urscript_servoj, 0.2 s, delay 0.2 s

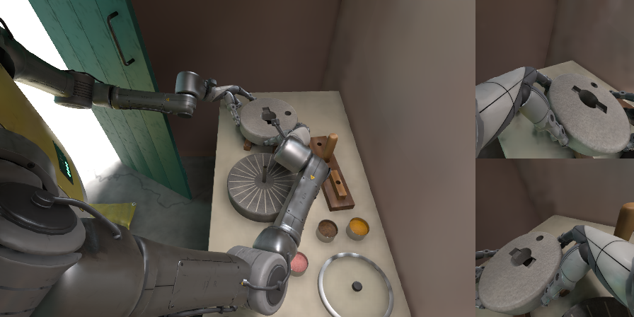R joints 30 15 -29 65 -132 32 -140, 692 44 804, 4 75 -66, 99 -11 -7, 104, tips 8 -15 131, 25 121 131, 6 114 135, -11 44 71. L joints 15 37 -40 94 9 -32 100, 665 199 805, 28 -69 -66, -90 -44 7, 104, tips 8 15 131, 24 -119 132, 6 -113 135, -11 -43 71. Torso joints 789. Base. Camera 209 -418 1504, 34 52 -78, 81 -58 -4
servoj([0.5281, 0.2564, -0.5055, 1.1420, -2.2969, 0.5590, -2.4508]) # right
rq_move(0) # right
set_thumb([0.008, -0.015, 0.131]) # right
set_index([0.025, 0.121, 0.131]) # right
set_middle([0.006, 0.114, 0.135]) # right
set_ring([-0.011, 0.044, 0.071]) # right
servoj([0.2565, 0.6373, -0.6914, 1.6477, 0.1604, -0.5534, 1.7485]) # left
rq_move(0) # left
set_thumb([0.008, 0.015, 0.131]) # left
set_index([0.024, -0.119, 0.132]) # left
set_middle([0.006, -0.113, 0.135]) # left
set_ring([-0.011, -0.043, 0.071]) # left
set_torso([0.789])
set_base([0.000, 0.000, 0.0000])

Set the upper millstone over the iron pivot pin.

servoj([0.5260, 0.2584, -0.5199, 1.1865, -2.2779, 0.5706, -2.4550]) # right
rq_move(5) # right
set_thumb([0.013, 0.017, 0.138]) # right
set_index([0.032, 0.079, 0.139]) # right
set_middle([0.008, 0.100, 0.137]) # right
servoj([0.2670, 0.6334, -0.7075, 1.6777, 0.1618, -0.5405, 1.7378]) # left
rq_move(9) # left
set_thumb([0.013, -0.019, 0.137]) # left
set_index([0.033, -0.078, 0.139]) # left
set_middle([0.007, -0.103, 0.136]) # left
set_torso([0.791])
set_base([0.000, 0.000, 0.0002])
